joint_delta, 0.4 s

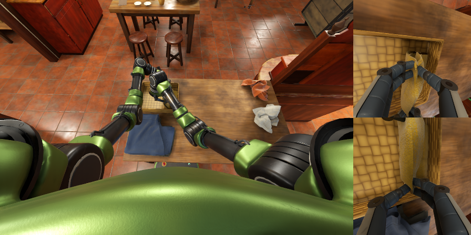R joints -35 29 78 14 -92 129, 547 88 891, 3 -34 -94, -5 -94 34, 1, tips 0 -12 142, 12 6 146, -12 7 146. L joints 1 37 56 62 -94 91, 677 82 891, -1 -37 -93, -4 -93 37, 1, tips 0 16 144, 12 -2 145, -12 -3 146. Torso joints 629. Base. Head 0 66. Camera 95 1 1612, 41 0 -91, 0 -100 0

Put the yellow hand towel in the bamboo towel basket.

R456558354467575524499t500527484i500476486m500476486 L555525389534489401499t500470483i500524486m500524486 B500500500 E501500
